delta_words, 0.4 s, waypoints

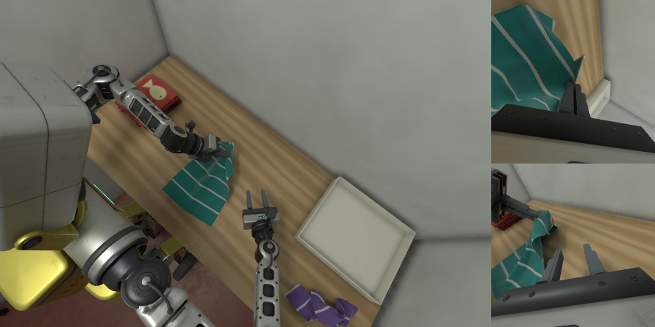R 93 759 166, -9 43 90, 100 1 9, 40. L -19 743 305, 70 71 7, 71 -70 6, 2. Base. Camera 1653, 7 94 35, 100 -8 0

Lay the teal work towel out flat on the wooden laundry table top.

R left 13 down 7 away 3 tipaway 9 ccw 3 tipleft 1 close 3 L right 10 up 11 away 1 tipaway 0 open 1 B500500500
